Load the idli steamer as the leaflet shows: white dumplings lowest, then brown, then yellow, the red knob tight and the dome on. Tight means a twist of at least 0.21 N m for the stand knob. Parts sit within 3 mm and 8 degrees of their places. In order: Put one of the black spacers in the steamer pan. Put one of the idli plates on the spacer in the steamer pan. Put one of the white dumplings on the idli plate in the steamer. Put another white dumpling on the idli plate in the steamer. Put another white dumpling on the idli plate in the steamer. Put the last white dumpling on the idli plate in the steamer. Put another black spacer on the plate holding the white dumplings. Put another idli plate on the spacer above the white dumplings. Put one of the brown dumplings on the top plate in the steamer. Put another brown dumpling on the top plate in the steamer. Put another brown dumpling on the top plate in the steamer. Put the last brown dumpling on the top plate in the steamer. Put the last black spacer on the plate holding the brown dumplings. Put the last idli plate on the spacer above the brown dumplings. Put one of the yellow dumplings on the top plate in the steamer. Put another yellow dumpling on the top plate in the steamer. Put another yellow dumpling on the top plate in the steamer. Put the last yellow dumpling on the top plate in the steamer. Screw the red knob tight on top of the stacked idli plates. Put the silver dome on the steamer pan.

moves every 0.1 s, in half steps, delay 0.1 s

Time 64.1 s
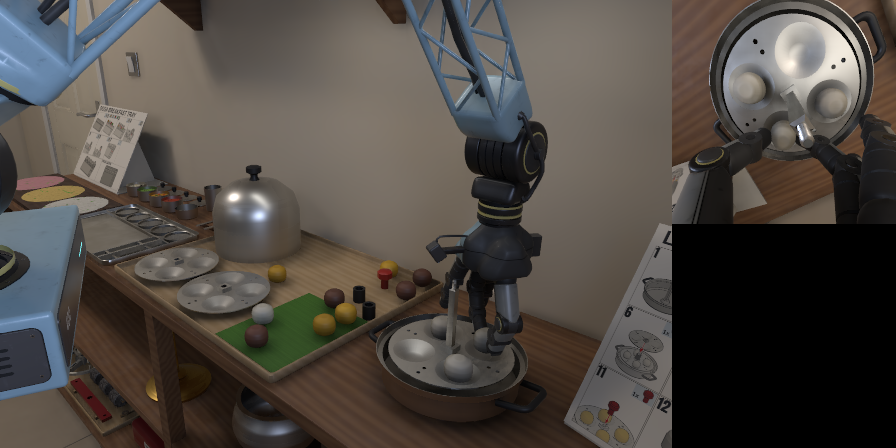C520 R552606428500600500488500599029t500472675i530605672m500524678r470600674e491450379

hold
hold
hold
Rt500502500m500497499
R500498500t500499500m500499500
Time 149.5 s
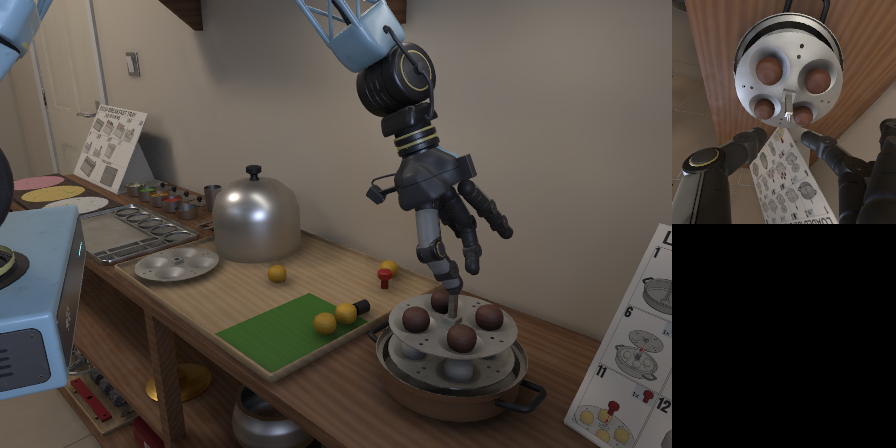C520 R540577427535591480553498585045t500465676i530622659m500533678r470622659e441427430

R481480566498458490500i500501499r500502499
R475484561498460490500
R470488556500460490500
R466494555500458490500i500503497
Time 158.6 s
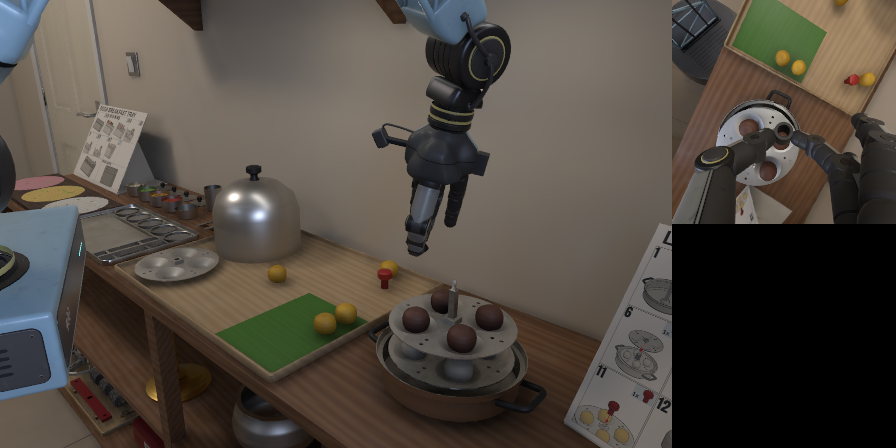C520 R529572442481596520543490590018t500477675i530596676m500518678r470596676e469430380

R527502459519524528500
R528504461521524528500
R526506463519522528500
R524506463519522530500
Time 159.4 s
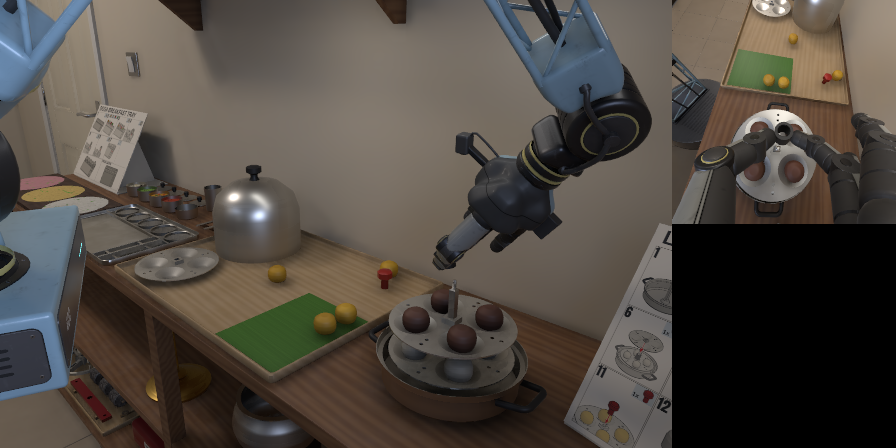C520 R538573429459576551570491571018t500477675i530596676m500518678r470596676e485445360

R511508485510510518500
R506506490507508513500
R503504493504504507500
hold
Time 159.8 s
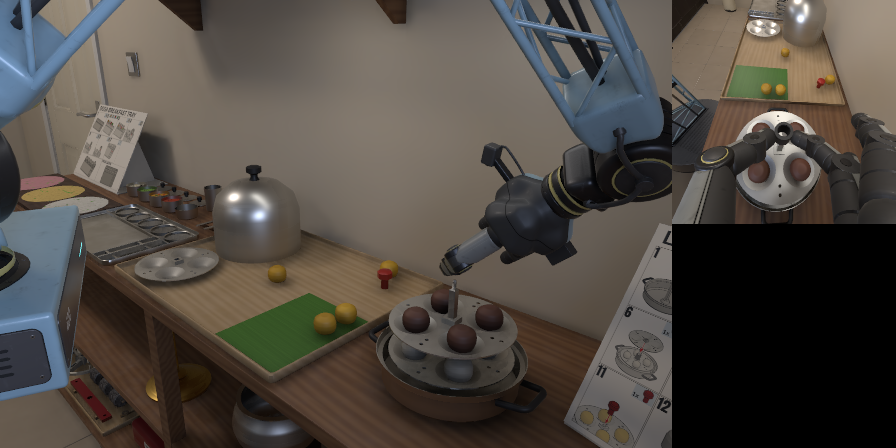C520 R540574426454567558575494566018t500477675i530596676m500518678r470596676e490452353

hold
hold
R500504500
R501510498
R501522498
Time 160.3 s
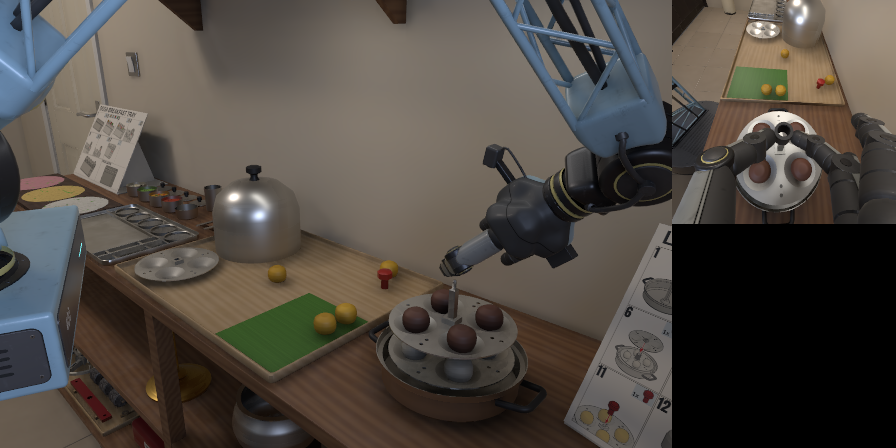C520 R540575426454567558575495566018t500477675i530596676m500518678r470596676e491454352

R500532500
R500538500
R500542500
R500550500
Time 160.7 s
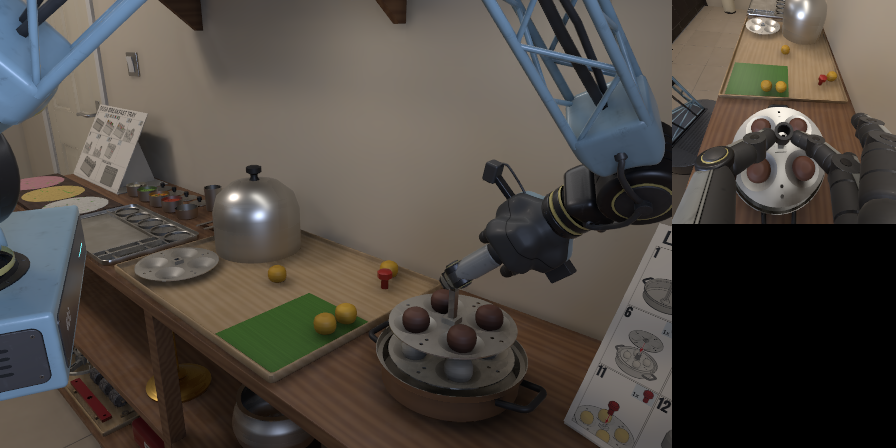C520 R541580426454567558575495566018t500477675i530596676m500518678r470596676e493457352

R500556500
R500548500
R498534500
R498516500
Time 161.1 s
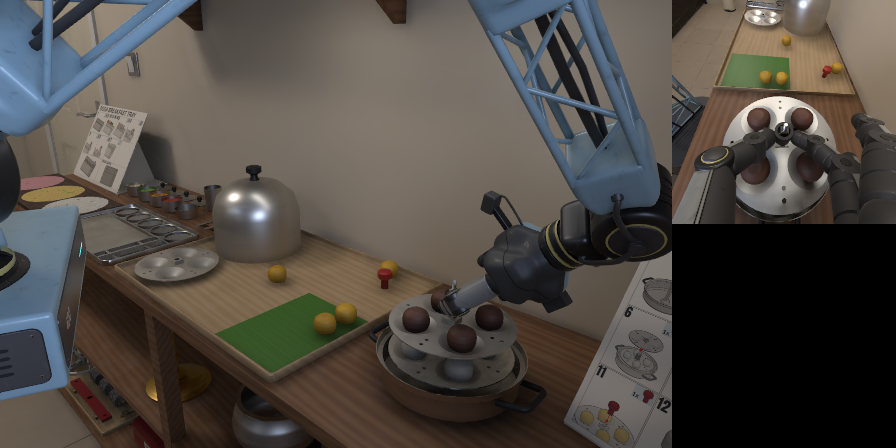C520 R541590426454566559575495566018t500478675i530596676m500518678r470596676e497463351

hold
hold
hold
Rt500503500i500500499m500494498r500500499
Rt500487505i500508495m500512504r500508495
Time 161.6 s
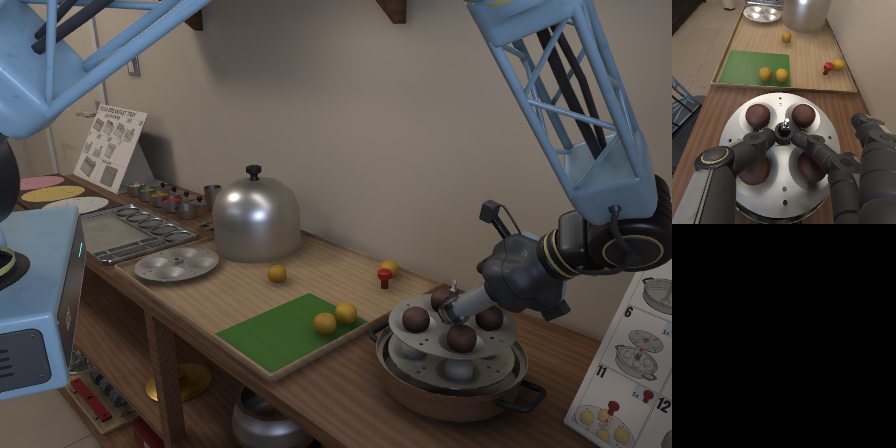C520 R541592426454567559575495566018t500478675i530596676m500519678r470596676e498464351

Rt500459508i500517490m500536508r500517491
Rt500443503i500523486m500561502r500523486
R500500500t500447497m500555496
Rt500463492i500513490m500537492r500511491
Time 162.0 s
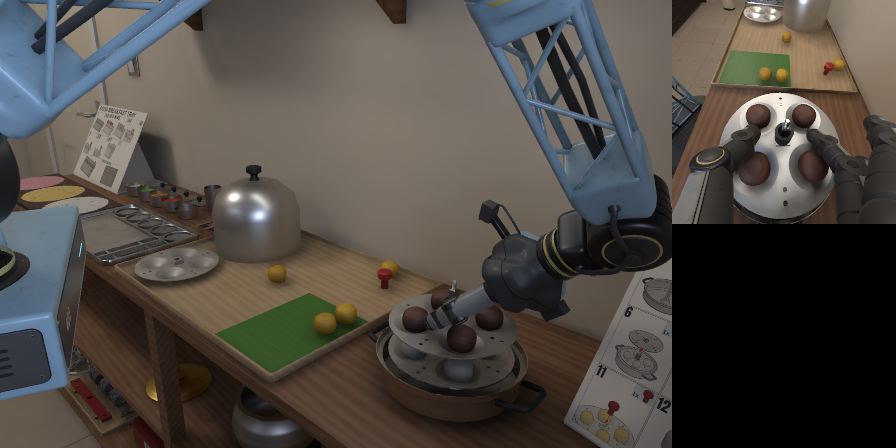C520 R540592426454567558575495566086t500445684i530612667m500554686r470612667e498464351

Rt500480494r500507494
hold
Ri500501499
R500492500t500501499m500497500r500501499
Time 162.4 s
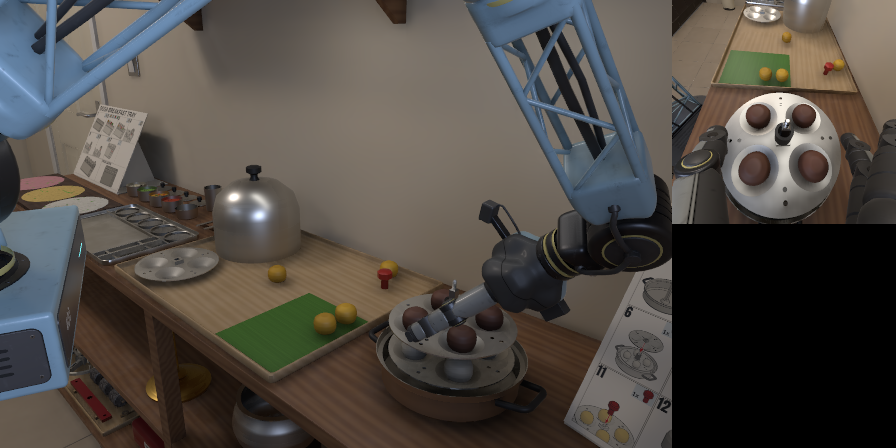C520 R541592426454567558575495566152t500410677i530624657m500590678r470624658e498464351

R500476500t500506499m500493500
R490456509500496498500t500508499m500490500
R473440523497490497500t500509499m500490500
R449446545492482494500t500510500m500490500
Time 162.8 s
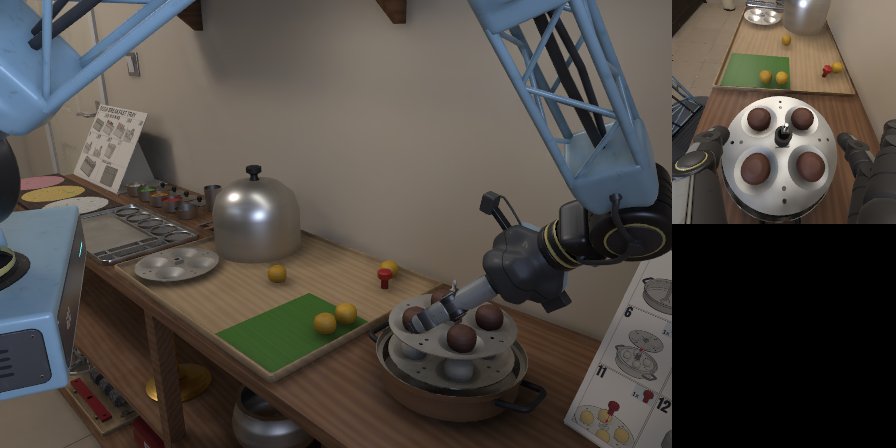C520 R540588426454567558575494566145t500415676i530625657m500583678r470625657e496461352

R424472563490476492500t500508500m500490500
R411496574489470490500t500507500m500490500
R409508577489468488500t500506500m500489500
R409508577490468486500t500507500m500489500
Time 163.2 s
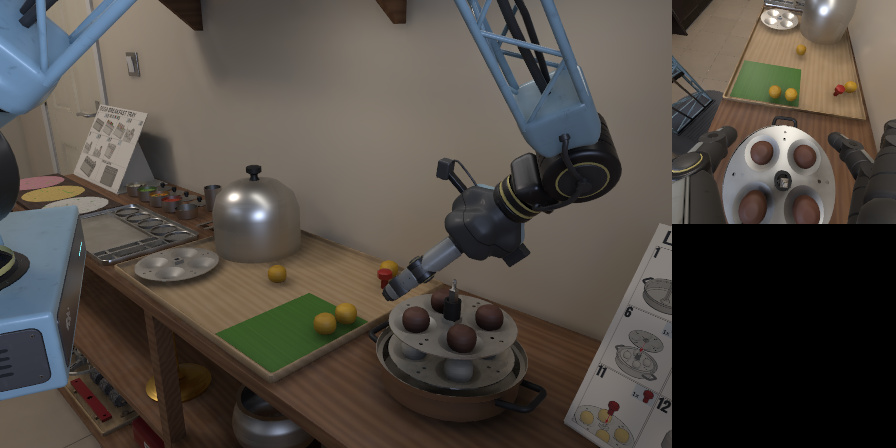C520 R527582437450573547564495577121t500425676i530625657m500570678r470625657e490451362

R407510577490468486500t500507500m500489500
R409508575490468486500t500508500m500489500
R409510575492468485500t500508500m500489500
R407508575492468485500t500509499m500489497
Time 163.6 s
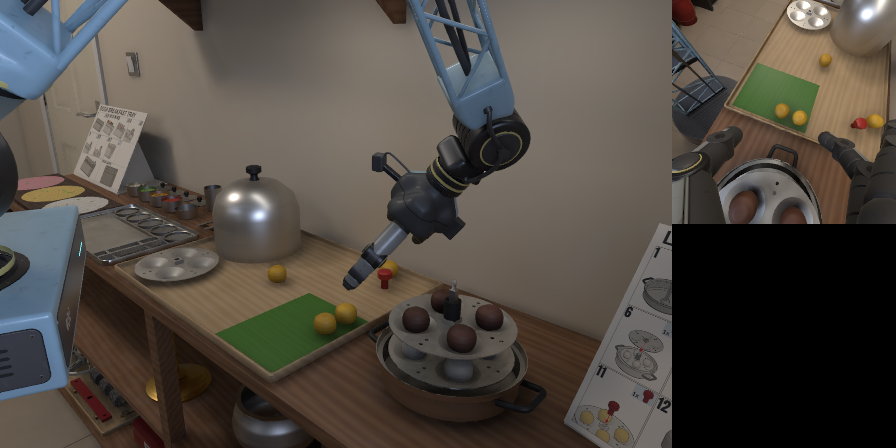C520 R508584452448580530545495589100t500433676i530625657m500556678r470625657e486444376

R407510575494470485500t500509500m500489492
R407508577494470485500t500509499m500489487
R407510575496470484500t500509500m500490486
R407510575496468482500t500509499m500490490
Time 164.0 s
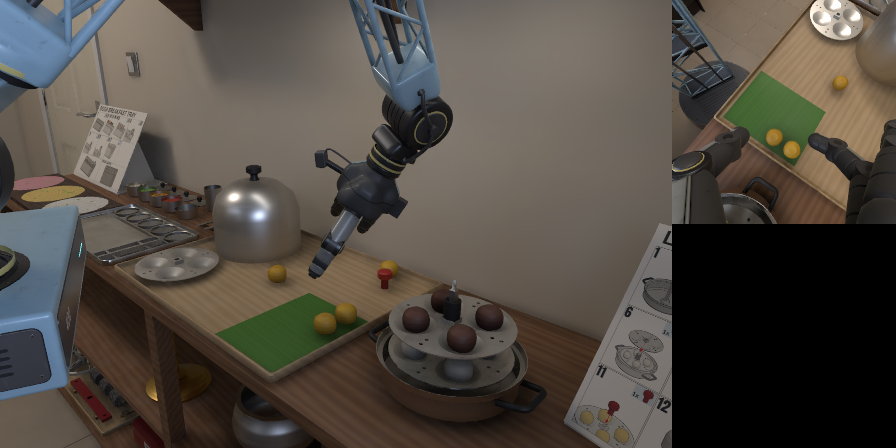C520 R487587468452587514521496598071t500444676i530625657m500538667r470625657e479439396

R407510575498468482500t500510495m500495495
R407510575498470484500t500511490m500497499
R407510575498470484500t500511486m500496500
R406508573500470484500t500510487
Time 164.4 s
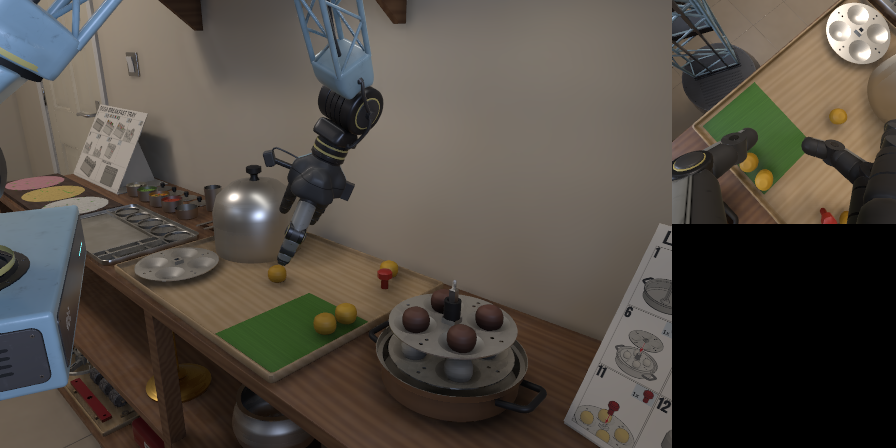C520 R471589482460591504502496600053t500455671i530625657m500532660r470625657e473438408

R405508576502470483500t500510491
R406510573502470483500t500505499m500497499
R406510573502470483500t500501503i500497503m500490496r500496504
R405510576504470483500t500495501i500500499m500501500r500500499
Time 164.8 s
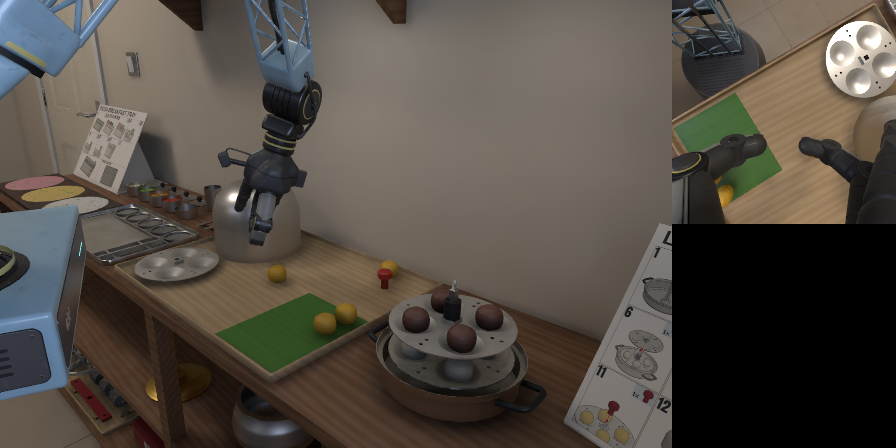C520 R453591496470595497481497598037t500467658i530625657m500528660r470625657e463437424

R404510574504470483500t500499498i500501499m500503501r500501499
R404510572505470485500t500504498i500502498
R406510573507470484500t500506497i500498502m500494498r500498502
R406510573508470484500t500498499i500500501m500501500r500500501
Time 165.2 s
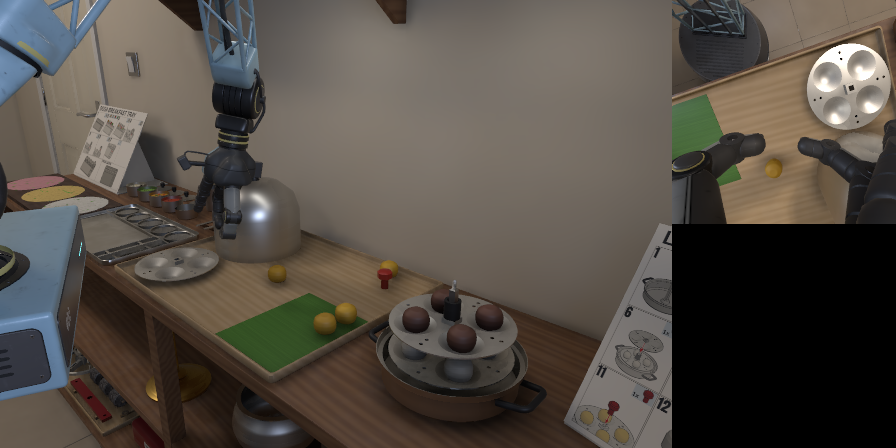C520 R434593511482598494460499592038t500466658i530625657m500527660r470625657e450438440

R406510571509470486500t500499500
R406514571509470486500t500501501m500502501
R410520571509470486500m500502501
R422532560509474488500r500501499
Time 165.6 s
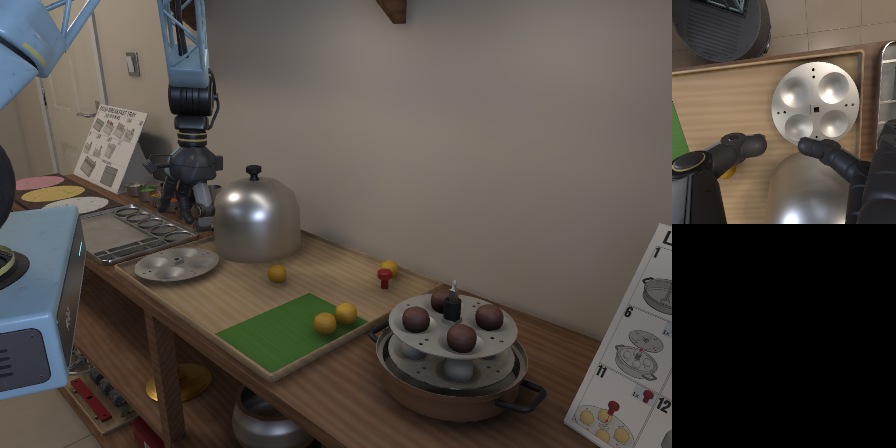C520 R415596526493600496442499581036t500467658i530624658m500527660r470624658e436440453

R446548540506482492500i500501499m500501500
R474554520505490495500
R492544508r500502498
R499524502
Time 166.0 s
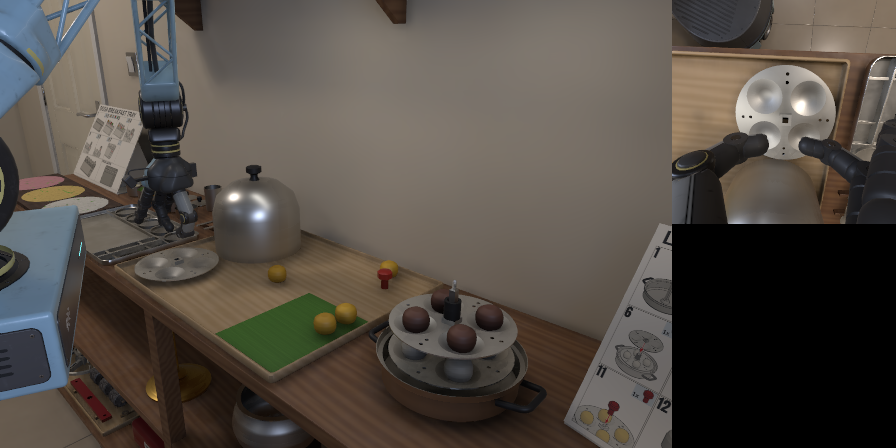C520 R404604535500600499431501573035t500469658i530624658m500528660r470623658e426447464

hold
R501502498
hold
hold
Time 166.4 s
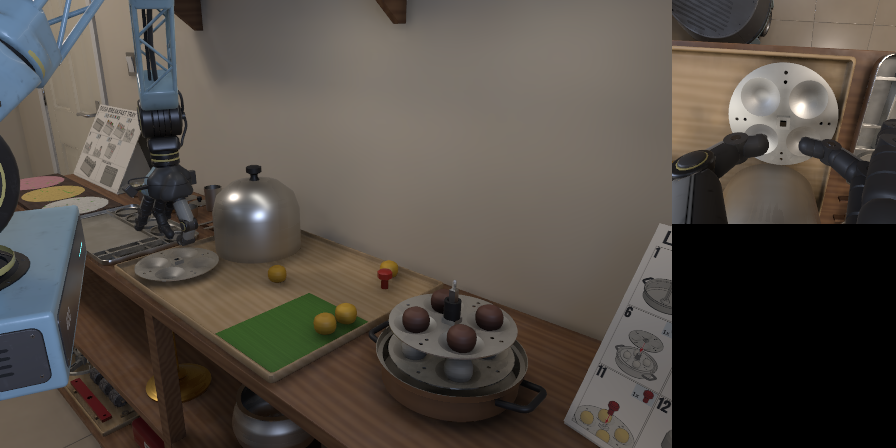C520 R403608535500600500431500572035t500470658i530623658m500528660r470623659e425448466

R500510498
R499522496
R499540494
R499548494
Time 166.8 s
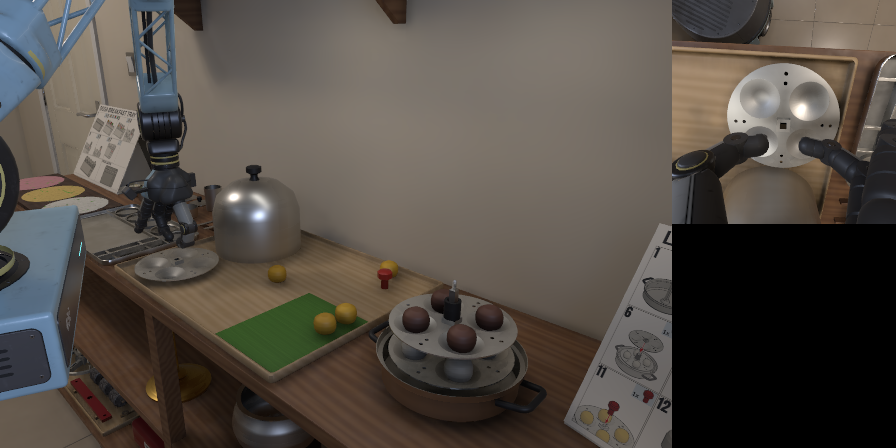C520 R403610535500600500431500573035t500470658i530623658m500528660r470623659e425449467

R499548496
R500538498500502500500
R500526500
R500516500
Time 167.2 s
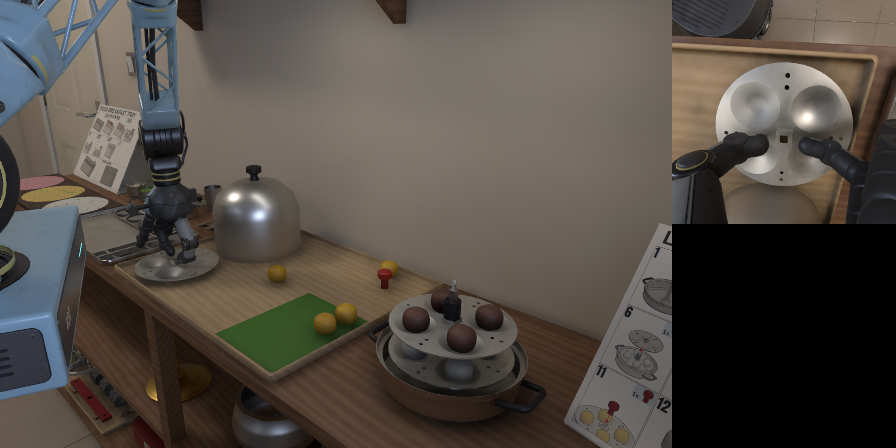C520 R403619534500600500432500573035t500470658i530623658m500528660r470623659e424455472

R500506500
hold
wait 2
Rt500503500m500497501r500502498
Rt500505500m500496501
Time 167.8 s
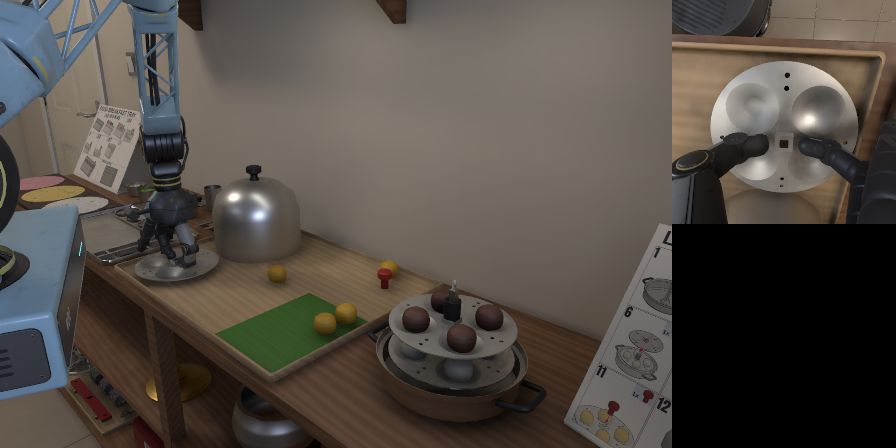C520 R403621534500600500432500573035t500470658i530623658m500528659r470623659e424456472

Rm500496501
Rt500504500m500495500
Rm500495500
Rt500503500m500495500
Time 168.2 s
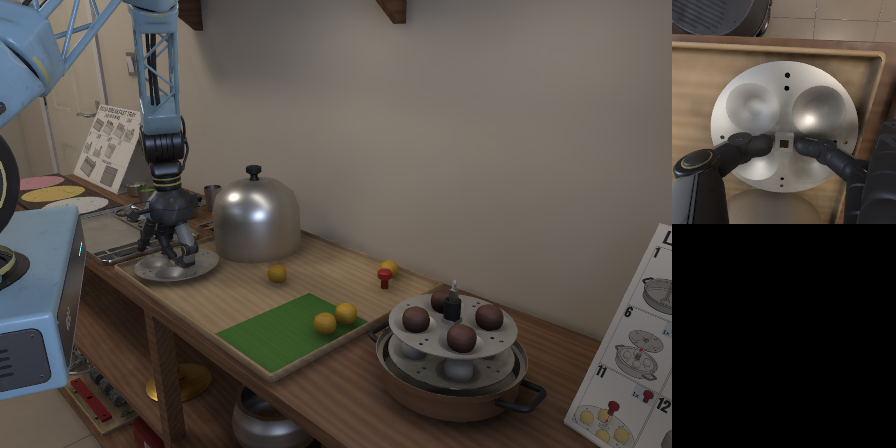C520 R403621534500600500432500573023t500475658i530623658m500521660r470622659e424456472

Rt500503500m500496500
Rt500504500m500501500
Rt500504500
Rt500504500
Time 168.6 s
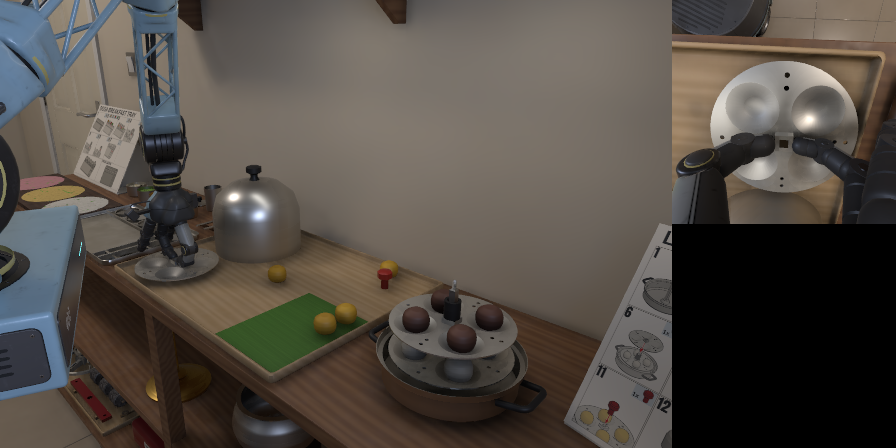C520 R403621534500600500432500573020t500478658i530623658m500521660r470622659e424456472

Rt500503498i500499500m500491497r500501499
Rt500507495i500496503m500482491r500498502
Rt500512493i500493505m500476487r500494505
Ri500494505m500479488r500492506
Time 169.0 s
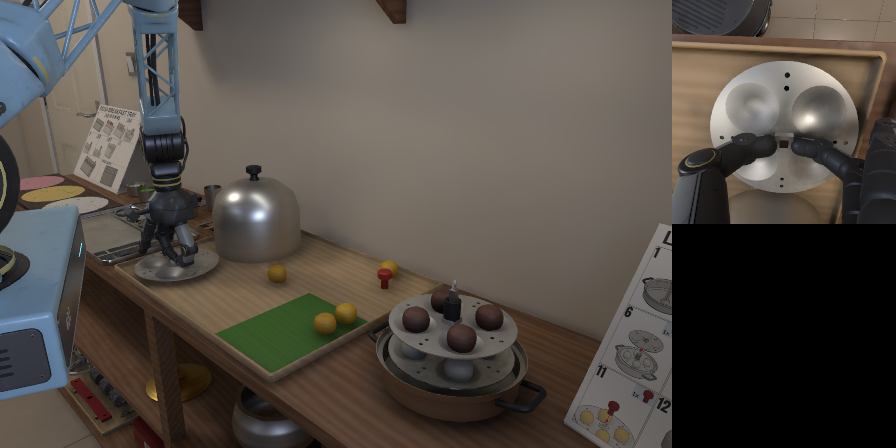C520 R403621534500600500432500573016t500479657i530617664m500518659r470620661e424456472

Rt500513493i500496503m500478488r500492506
Ri500497502r500494504
R500496498i500497502
R501488498i500497502r500497502
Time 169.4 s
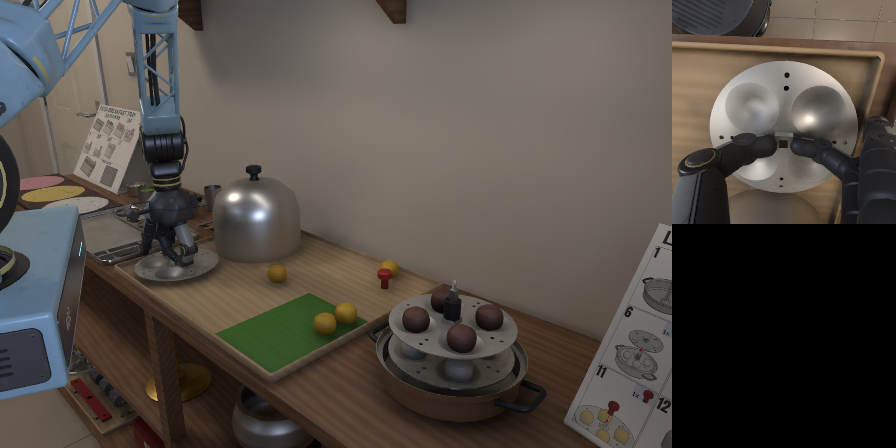C520 R403620535500600500432500573015t500480657i530610669m500518659r470610669e424456472

R503470495
R505448495
R515432484500504500500
R532426462500512500500
